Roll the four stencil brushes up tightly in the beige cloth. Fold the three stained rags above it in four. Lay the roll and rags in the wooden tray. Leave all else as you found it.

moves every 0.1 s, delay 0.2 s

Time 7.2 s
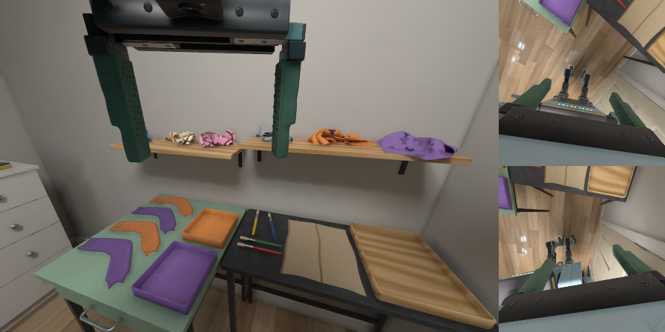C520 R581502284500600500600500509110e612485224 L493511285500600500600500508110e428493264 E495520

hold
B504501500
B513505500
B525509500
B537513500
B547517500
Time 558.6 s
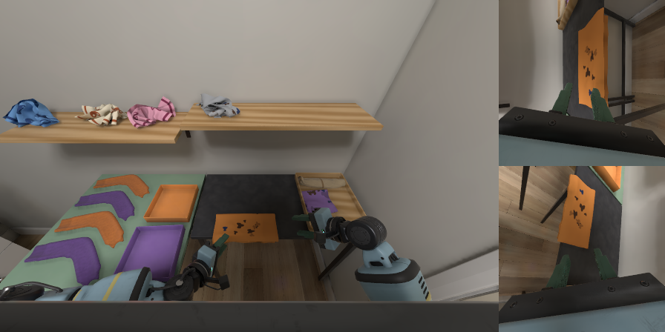C542 R542636324442568545467431564045e591626228 L482650317541540582482592465036e385604259 E500542

R512481508491498506500 L535502497514492495500
R511483509490498505500 L540504499514492496500e552528495
R510484510490498504500 L541505501514492496500e557523498
R509485509490498504500 L542506501514492496500e561519498
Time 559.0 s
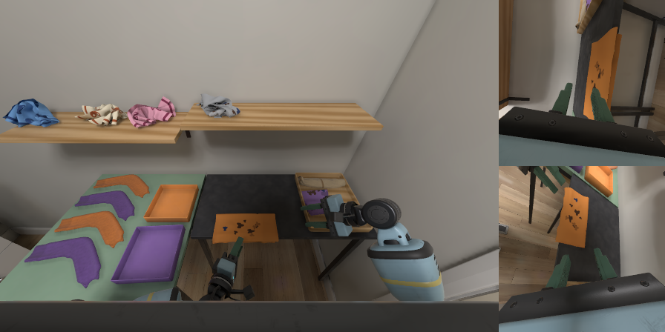C542 R548626328434568533473438573045e597622241 L498651315532515594494599486036e407620254 E500542

R509485509489498505500 L541507500513492496500e563514496
R509485509490498505500 L540506499513492497500e565509496
R507487507492499503500 L534504500511493498500
R505491505494499502500 L524504500507495498500
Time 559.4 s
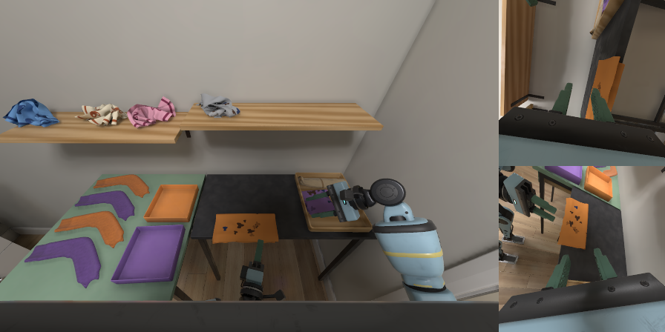C542 R552621332430568522474447581045e599619250 L514653315521496598500600504036e428626253 E500542

R503494503 L512502499504497499500
R501498501499500501500 L503501499
L500501500
R499500500500500500500
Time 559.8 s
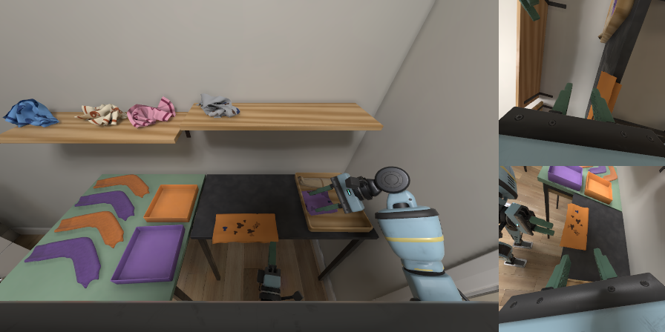C542 R554617333428567516474452584045e600615256 L523654315514486598502599514036e447626251 E500542

R500501500 L500501500
R500509500499500500500e508502499 L500508498499500500500e499507494
R500520499498500500500e520506498 L500518496498500500500e498518488
R500527498498500500500e526511498 L501526495498500500500e498527487
R500526499e527513499 L501526498e499529490
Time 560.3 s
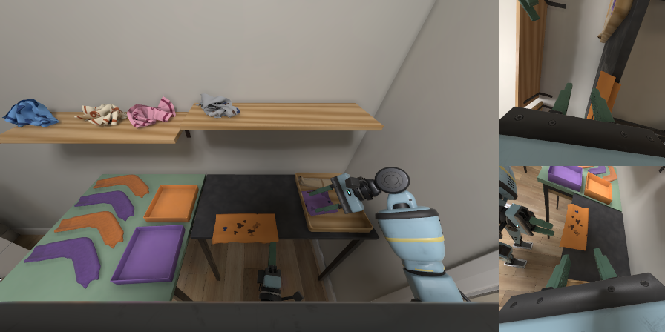C542 R554618333427567516475453584045e601615255 L523655314514487598502599513036e447627249 E500542

R500522500e524512500 L500524501e499528493
R500517501501500500500e520512502 L500519503e498526496
R500514502e518511504 L500515503501500500500e497525496
R500509502502500500500e518509505 L500510503502501500500e496525495
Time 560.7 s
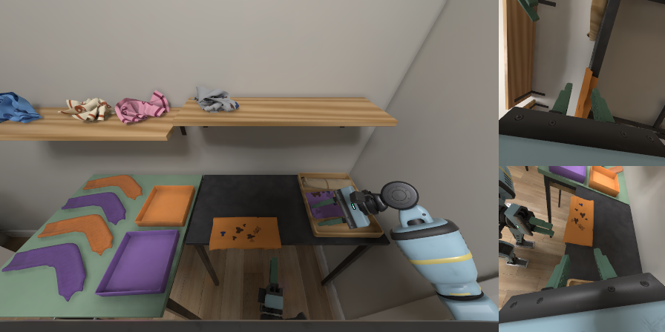C542 R554620321428568514475455585045e612610244 L523657302514489598502599511036e447628234 E500542

R500502502e517502504 L500503503e496518495
R500497501e510497502 L500499503501500500500
Re503497500
L500501500
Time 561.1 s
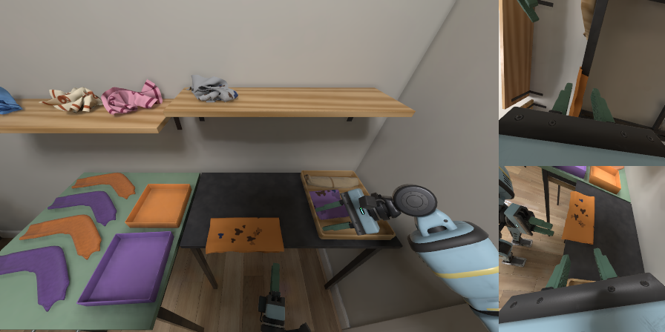C542 R554614316428567516474453584045e620602239 L523651297515487598502599513036e446628225 E500542

hold
hold
Re494506499 L500501499
Re486514499
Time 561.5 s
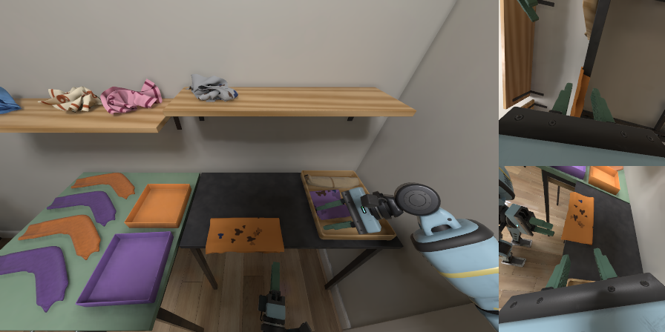C542 R554614316428567516474453584045e620602239 L523651298515486598502599513036e446628225 E500542

Re480518500
Re479518500
hold
hold
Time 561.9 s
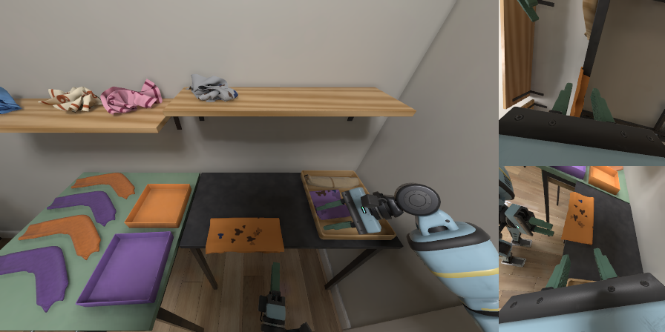C542 R554614316428567516475453584045e615607239 L523651297515487598502599513036e446628225 E500542

R500501500
hold
hold
hold
L500500501500500500510
